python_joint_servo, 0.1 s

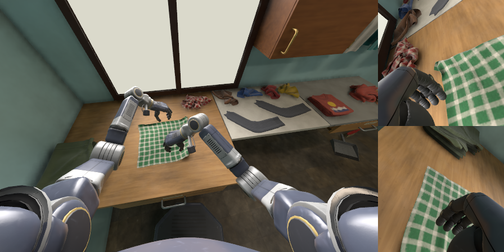R joints 4 32 -45 84 49 -81 -45, 418 75 829, 0 -1 -100, 1 100 -1, 41, tips 15 19 125, 21 75 125, 4 75 125, -13 76 121, -28 77 109. L joints 17 54 -31 43 58 -77 -66, 633 158 829, 0 0 -100, -40 91 0, 41, tips 15 -19 124, 21 -75 125, 4 -75 125, -12 -76 121, -28 -78 109. Torso joints 573. Base. Head 0 52. Camera 109 1 1427, 61 0 -79, 0 -100 0
right.servo_j([0.073, 0.565, -0.779, 1.471, 0.853, -1.413, -0.778])
right.gripper.move(0.041)
right.move_thumb(0.015, 0.019, 0.125)
right.move_index(0.021, 0.075, 0.125)
right.move_middle(0.004, 0.075, 0.125)
right.move_ring(-0.013, 0.076, 0.121)
right.move_little(-0.028, 0.077, 0.109)
left.servo_j([0.304, 0.950, -0.533, 0.750, 1.009, -1.339, -1.160])
left.gripper.move(0.041)
left.move_thumb(0.015, -0.019, 0.124)
left.move_index(0.021, -0.075, 0.125)
left.move_middle(0.004, -0.075, 0.125)
left.move_ring(-0.012, -0.076, 0.121)
left.move_little(-0.028, -0.078, 0.109)
torso.move(0.573)
base.move(0.000, 0.000, 0.000)
head.move(0.001, 0.906)

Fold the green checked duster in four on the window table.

right.servo_j([0.011, 0.589, -0.800, 1.427, 0.891, -1.387, -0.810])
left.servo_j([0.285, 0.974, -0.530, 0.681, 1.039, -1.358, -1.257])
left.move_ring(-0.012, -0.075, 0.121)
left.move_little(-0.027, -0.078, 0.109)
